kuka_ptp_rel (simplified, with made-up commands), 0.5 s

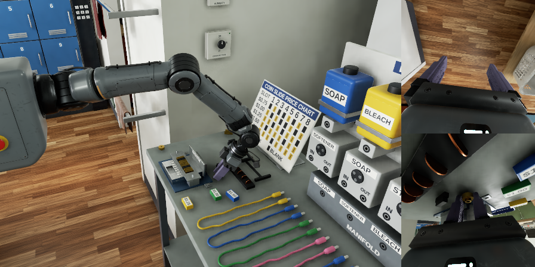R joints 58 114 -129 67 -30 65 -8, -26 -705 22, 23 48 -85, -90 44 0, 26. L joints 33 -12 -12 74 -10 -109 27, 579 59 34, 0 0 -100, 0 100 0, 94. Torso joints 555. Base. Camera -916 -289 786, 80 -31 -51, -37 -93 -1

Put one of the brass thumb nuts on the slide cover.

R: PTP_REL {A1 -11.12, A2 10.55, A3 20.32, A4 17.92, A5 -6.35, A6 -22.30, A7 3.83}
R: GRIP(0.0)
L: PTP_REL {A1 0.09, A2 0.02, A3 0.03, A4 -0.07, A5 0.00, A6 0.01, A7 -0.02}
